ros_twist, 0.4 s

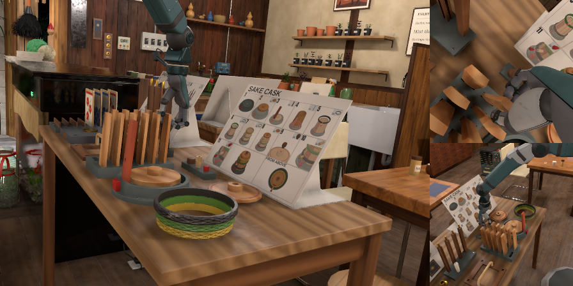R 499 405 149, -58 -18 -80, 76 24 -60, 13, tips 17 48 121, 23 75 100, 4 77 105. Base. Camera 360 -691 323, 26 94 -20, 96 -25 9

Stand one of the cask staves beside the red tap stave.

twist: {linear: {x: 0.000, y: 0.000, z: 0.000}, angular: {x: 0.00, y: 0.00, z: 0.00}}
gripper: {position: 0.005}
thumb: {thumb_x: 0.005, thumb_y: 0.017, thumb_z: -0.008}
index: {index_x: 0.000, index_y: 0.000, index_z: 0.000}
middle: {middle_x: 0.000, middle_y: 0.000, middle_z: 0.000}
cmd_vel: {linear: {x: 0.000, y: 0.000}, angular: {z: 0.000}}
